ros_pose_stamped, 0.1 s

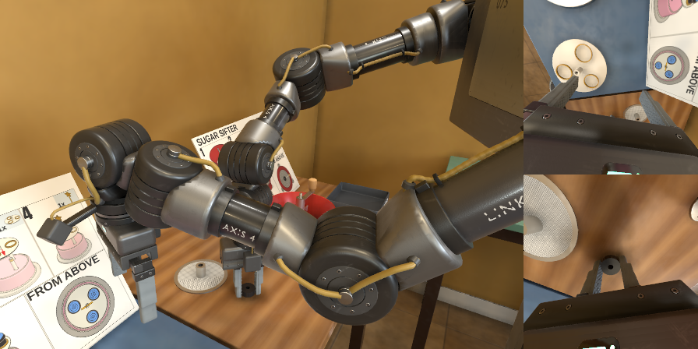R 502 -46 17, 0 0 -100, -92 -39 0, 31. L 633 170 177, 0 0 -100, 73 -68 0, 110. Base. Camera 391 555 528, 13 -92 -38, -99 -15 2
right_pose: {position: {x: 0.5017, y: -0.0457, z: 0.0169}, orientation: {x: 0.834, y: -0.552, z: 0.000, w: 0.000}}
right_gripper: {position: 0.0307}
left_pose: {position: {x: 0.6328, y: 0.1702, z: 0.1767}, orientation: {x: -0.918, y: -0.397, z: 0.001, w: 0.000}}
left_gripper: {position: 0.1100}
base: {forward: 0.0000, left: 0.0000, turn_left: 0.000}

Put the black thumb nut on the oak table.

right_pose: {position: {x: 0.5020, y: -0.0463, z: 0.0142}, orientation: {x: 0.834, y: -0.551, z: 0.001, w: 0.000}}
right_gripper: {position: 0.0011}
left_pose: {position: {x: 0.6328, y: 0.1703, z: 0.1766}, orientation: {x: -0.918, y: -0.397, z: 0.001, w: 0.000}}
